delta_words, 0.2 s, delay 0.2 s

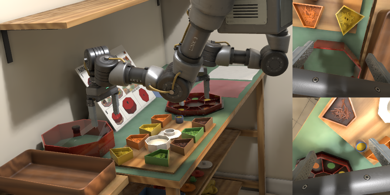R 130 588 1705, 0 100 0, -88 0 -48, 110. L -195 538 1464, 0 100 0, -55 0 -84, 110. Base. Camera 695, -3 31 95, 99 10 0

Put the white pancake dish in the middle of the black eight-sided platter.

R right 0 tipaway 0 L right 0 B500500526
